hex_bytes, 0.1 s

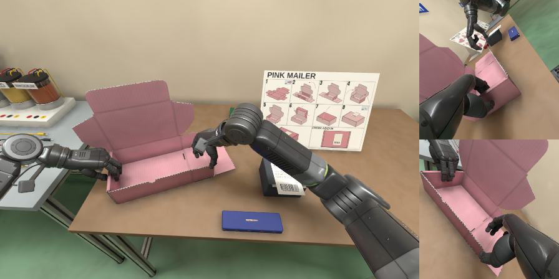R -15 439 368, -6 100 -5, -62 0 78, 46, tips 15 16 124, 24 78 125, 6 78 125, -10 40 66, -21 39 59. L -320 493 335, 18 98 8, -93 20 -31, 3, tips 15 -43 123, 25 -61 125, 5 -62 124, -10 -44 58, -22 -41 51. Base. Head 0 42. Camera 543, 0 69 72, 100 0 0

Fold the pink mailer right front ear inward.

7F680684C800800800841800800800800800800800800800800800800800800800800800800800800800FFF800800800800800800800800800800800800800800800800800800800800
